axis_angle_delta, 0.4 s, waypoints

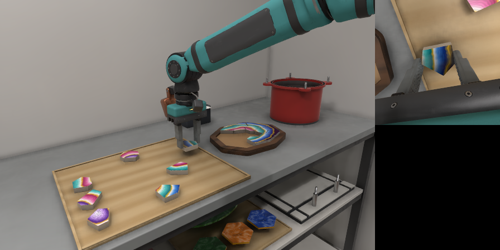R 607 100 46, 0 0 -100, 8 100 0, 52. Camera 23 556 359, 74 -58 -33, -63 -78 -4

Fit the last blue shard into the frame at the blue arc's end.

position: -3.3 -5.6 1.8; rotation: 0.00 0.00 1.00 30.6; gripper: 4.2
